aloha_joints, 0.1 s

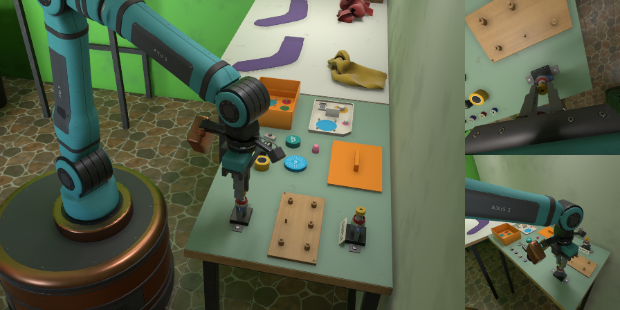R joints 28 3 104 0 72 164, 607 -297 85, 0 0 -100, -22 -98 0, 19. Camera 734 -1123 804, -14 79 -60, 98 18 0
[0.496, 0.060, 1.812, -0.003, 1.263, 2.866, 0.17]

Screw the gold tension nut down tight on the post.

[0.497, 0.061, 1.812, -0.003, 1.263, 2.866, 0.31]
